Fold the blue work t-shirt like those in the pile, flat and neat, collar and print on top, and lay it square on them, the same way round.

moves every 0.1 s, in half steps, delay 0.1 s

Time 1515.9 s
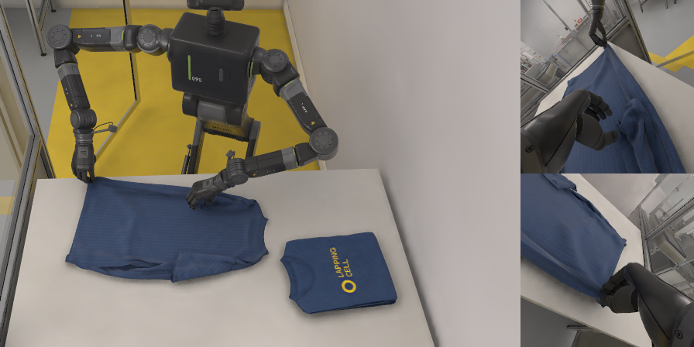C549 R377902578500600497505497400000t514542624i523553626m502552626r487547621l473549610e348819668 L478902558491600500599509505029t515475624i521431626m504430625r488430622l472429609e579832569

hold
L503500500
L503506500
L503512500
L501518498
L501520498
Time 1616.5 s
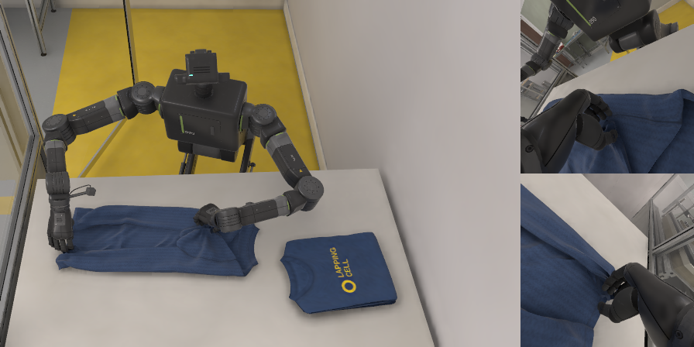C549 R371907512499600507510507401022t515528624i521565626m504565625r488566622l472568609e347871607 L489907536495600507559509420028t515474624i521432625m504431625r488431622l472429609e569870547

R500504503 L502504501
R500502503 L502504501
R503502502 L502504501
R503502502 L500504503
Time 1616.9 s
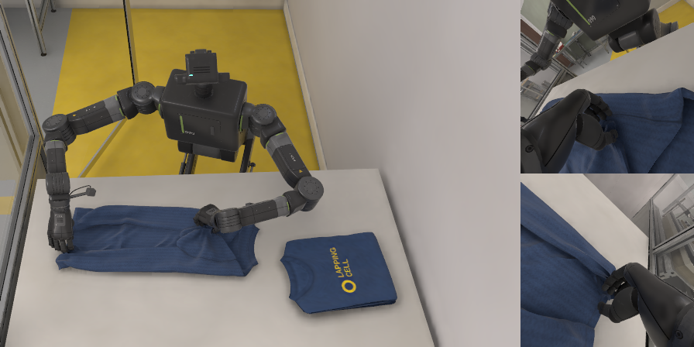C549 R371908513499600507510507401022t515528624i521565626m504565625r488566622l472568609e347872608 L489908536495600507559509420028t515474624i521432625m504431625r488431622l472429609e569870547

R502504501 L500504503
R500504503 L500504503
L500504503
R502502501 L500506503
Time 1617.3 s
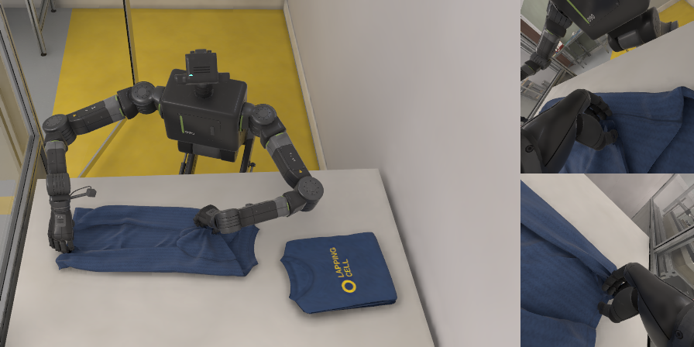C549 R371909513499600507510507401022t515528624i521565626m504565625r488566622l472568609e347872608 L489909536495600507559509420028t515475624i521432625m504431625r488431622l472429609e569871548

R502502501
R502504501 L503506502
R502504501m500501500 L502506501500502500500
L502504501
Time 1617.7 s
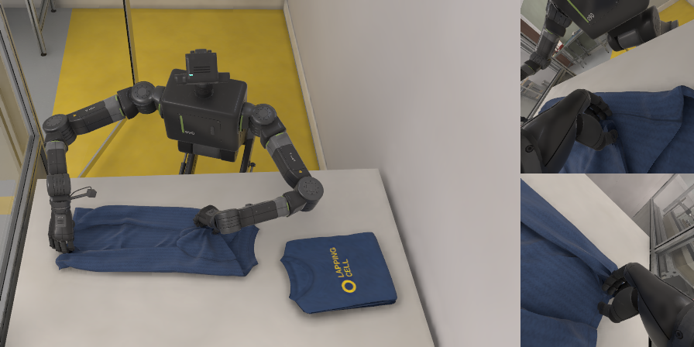C549 R371910513499600506510506401022t515528624i521565626m504565625r488566622l472568609e347873608 L489910536495600507559509420028t515475624i521432625m504431625r488431622l472429609e569871548

hold
R500502503i500501500
Lt500501500
hold
Rt500503500i500498500m500499501r500497500l500497500 Lt500498500i500503500m500503500r500503500l500503500
Rt500505500i500495500m500496501r500495500l500495500 Lt500497500i500505500m500505500r500505500l500505500
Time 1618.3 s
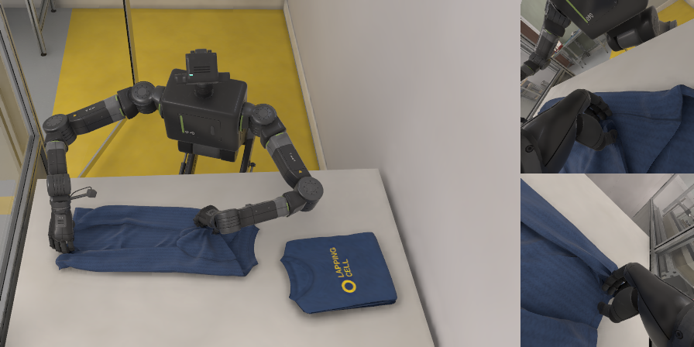C549 R371910513499600506510506401022t515528624i521565625m504565625r488566622l472568609e347873608 L489910536495600507559508419028t515474624i521432625m504431625r488431622l472429609e569871547

Rr500495500l500495500 Li500505500m500505500r500505500l500505500
Rt500504500i500495500m500495500r500494500l500495500 Lt500497500i500505500m500505500r500505500l500505500
R500502503t500504500i500495500m500495500r500495500l500495500 Lt500497501i500505500m500505500r500505500l500505500
Rt500504500i500495500m500495500r500494500l500495500 Li500506500m500505500r500505500l500505500
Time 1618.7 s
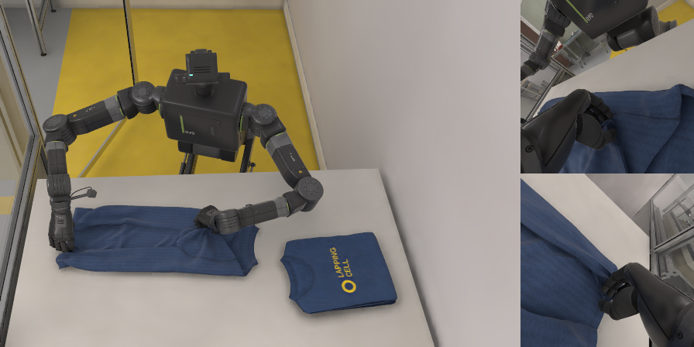C549 R371910513499600506510506401010t515534624i521559625m504559625r488559622l472561609e347873608 L489910536495600507559508419019t515472624i521438626m504437625r488438622l472435609e569871547

Rt500504500i500495500m500496500r500494500l500495500 Lt500496500i500506500m500505500r500505500l500504500
Rt500504500i500495500m500496500r500494500l500495500 Lt500494500i500506500m500506500r500505500l500504500
Rt500504500i500495500m500496500r500494500l500494500 Lt500493500i500506500m500506500r500505500l500504500
R500502503t500505500i500495499m500496500r500494500l500494500 L500502503t501494500i500507500m500506500r500505500l500505500
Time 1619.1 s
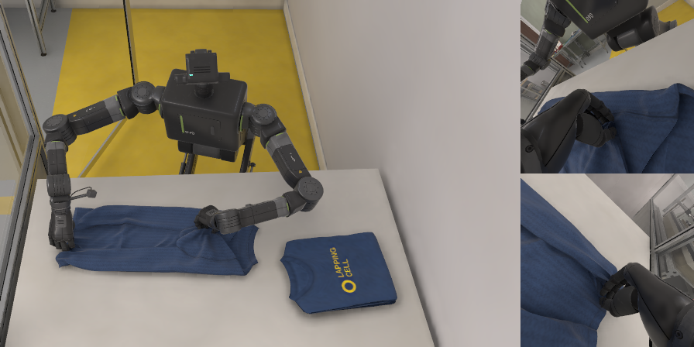C549 R371910513499600506510506401000t515538624i521553626m504553625r488552622l472555609e347873608 L489910536495600507559508419008t514468625i521445626m504444626r488444622l472441609e569871547

Rt500505500i500494499m500496501l501495500 Lt501493499i500507498m500506499r500505500l500505500
Rt500506500m500496501 L500504503t501492499i500506498m500507499r500505500l500505500
R500502503t500506499m500496500 Lt501490497i499505498m501503498r500505500l500506500
Rt501508497m500498499 Lt503476492i498511496m501507497
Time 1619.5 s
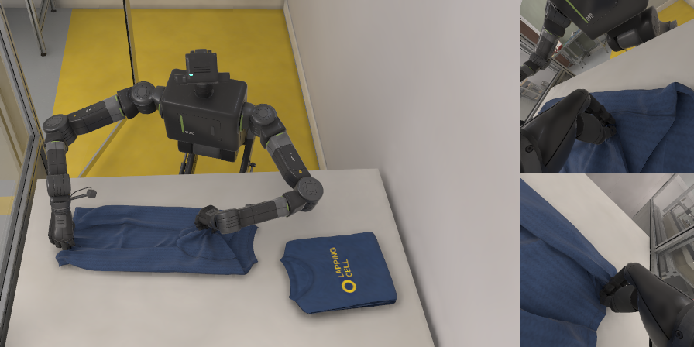C549 R371910513499600506510506401000t515541626i522550626m504548626r488547622l473549609e347873608 L489910536495600507559508419001t514467626i521451625m503449626r488450622l472447609e569871547

Rt502521492i498489496m500495497 Lt505464484i498517492m501510494
Rt504532484i497483492m501492495 Lt506461482i498520490m501512494
R500504503t505534482i497480491m501491495
Lm502511494
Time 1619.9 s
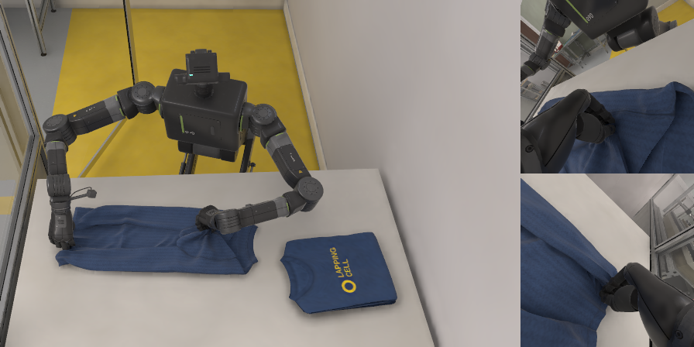C549 R371911513499600506510506401000t514546624i523550626m505547625r488546622l473549609e347873608 L489910536495600507559508419000t514464625i521450626m503449626r488453622l472451609e569871547

Ri496481491 Lt505464482
hold
Lt505464482
hold
hold
hold
L500504503
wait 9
R500500503 L503500502
R499496504 L503494502
R499490504500500500500 L503484502498500499500
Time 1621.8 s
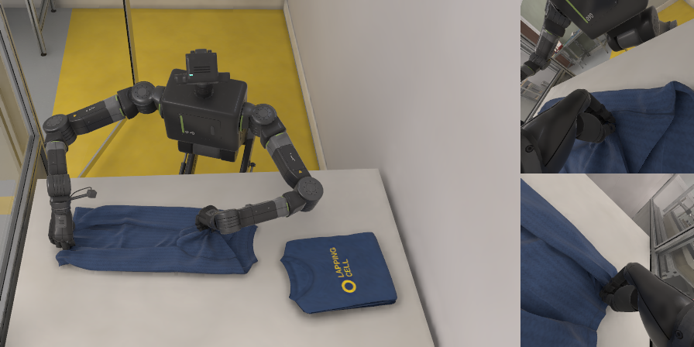C549 R371911513499600506510506401000t514547623i521550625m504547625r488546622l473549609e347873608 L489910536495600507559509419000t514462625i522450626m501449626r488453622l472451609e569871547

R499482504498500499500 L503476502
R501478506 L503472502498498499500
R501476506 L503472502498498499500
R501478506498500499500 L504472501498500499500
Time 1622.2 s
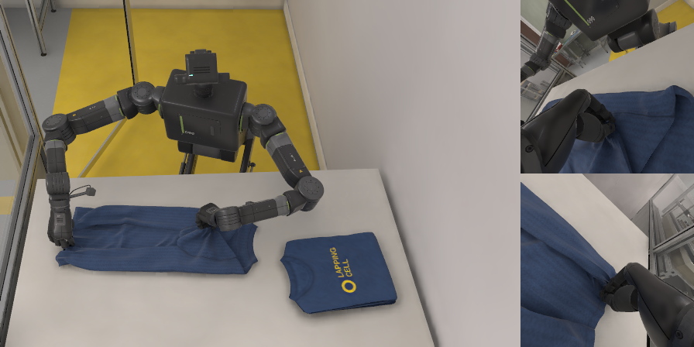C549 R371908513499600506510506401000t514547623i521550626m504547625r488546622l473549609e347872609 L489907536496600506559507420000t515462624i522450626m502450626r488453622l472451609e569870547

R499480504 L504474501498500499500
R500484503497500500500 L502478501498500499500
R500486503 L502482501
Rt501496501i499500500m500503500r500504500l500504500
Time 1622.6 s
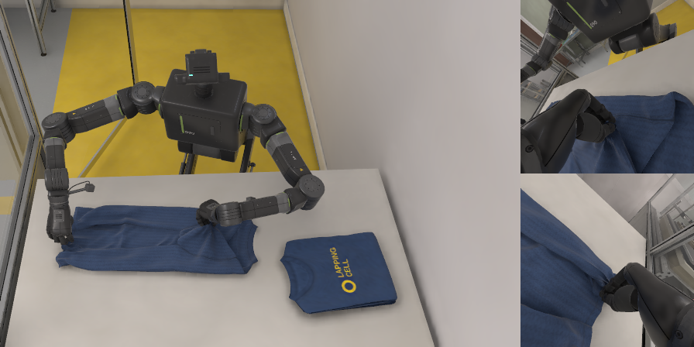C549 R371905514500600505510505401000t514547623i521550626m504547625r488546622l473549609e346871609 L489902536497600505559506420000t515461624i522450626m502450626r488453622l472451609e569868547

hold
Rt501500500i499498499m500502500
R502498501t501510496i500493497m500499499
Rt501508497i500494498m499499500
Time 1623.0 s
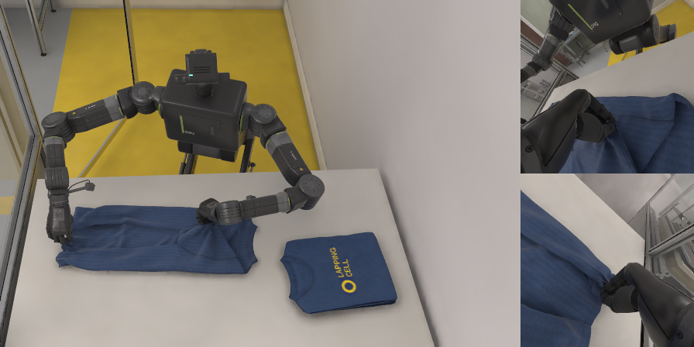C549 R371904514500600504510504401000t514544624i521552626m504549625r488550622l473553609e346871610 L490901536497600505559506420000t515461624i522450626m502450626r488453622l472451609e569867547

Rt501502499i500497499m499501500
Rt500500499i500497499
Rt500499499i500498499m500501500
Rt500501499i500497499
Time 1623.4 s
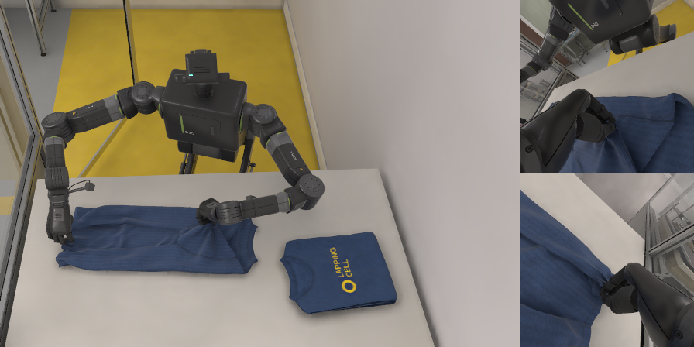C549 R371904514500600504510504401000t514544623i522552626m503550625r488550622l473553609e346871609 L490901536497600505559506420000t515461624i522450626m502450626r488453622l472451609e569867547

R502496501t500501500i500498500m500501501r500501500l499501500 L502496501
Rt500494501i500504500m499507501r500507500l499506500 L504492498498498499500
R501492498t500485501i501514502m499513501r500510500l500509500 L507486493498494499500
R501488496498500499500t500482500i501514500m500515500r500512500l501510500 L511478488498492499500
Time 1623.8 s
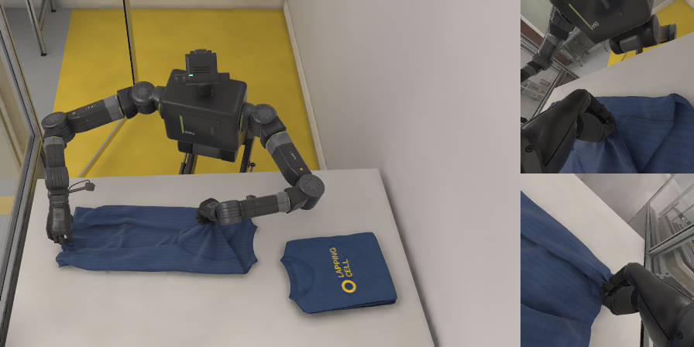C549 R371904514500600504510504401000t514541624i522554626m503554625r488554622l472556609e346871609 L490900536497600504560505420000t515461624i522450626m502450626r488453622l472451609e569867547

R502486494t500487500i499512499m501511500r500508499l500509500 L513472485500490500500
R502486494497498500500r500508500l500508500 L512470484500490500500
R502486494497498500500i498503500r500505500 L512470484498490499500e506480502
R500484493496500499500i499500500 L512470484498490499500
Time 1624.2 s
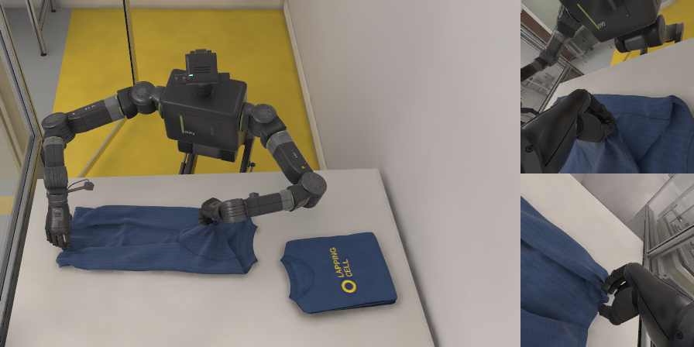C549 R371902512500600503511503401027t514526624i522568626m503567626r488566622l473568609e347870608 L492895532497600504565505424000t515461624i522450626m502450626r488453622l472451609e571865547

R500484493t501501501 L513470482498490499500
R502486494497500500500 L515470483498490499500
R502488494 L513472485498490499500
R501490496 L510478490499492502500
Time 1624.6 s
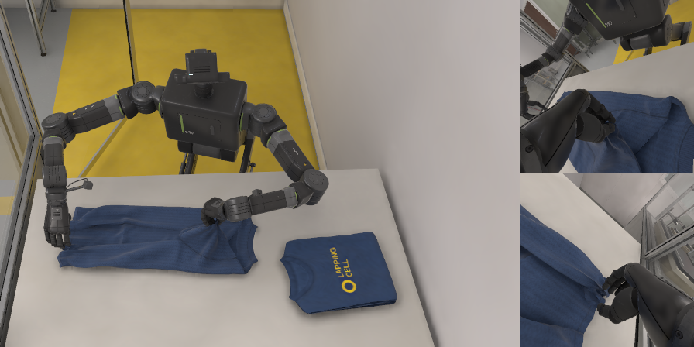C549 R371899511500600501511501401027t515526625i521568626m504567626r488568622l473569609e347870607 L494889529498600503570503429000t515461624i522450626m502450626r488453622l472451609e572861548

L506486495
R502494501498500499500 L504492498500498500500
hold
hold
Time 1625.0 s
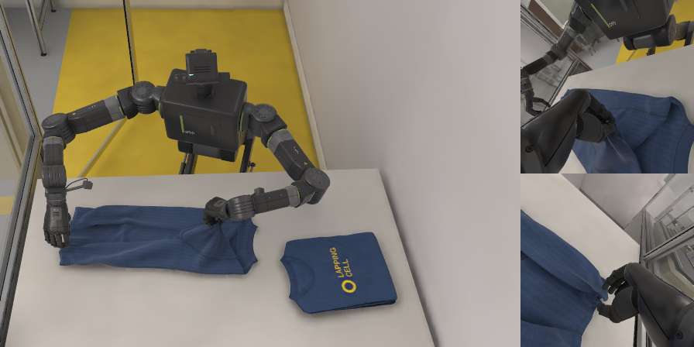C549 R371898510500600500511500401026t515526625i521568626m504567626r488568622l473569609e347870607 L495887527498600502572503431000t515461624i522450626m502450626r488453622l472451609e573860548

hold
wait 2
L495502506
L491508513500502500500
L485516521500506500500
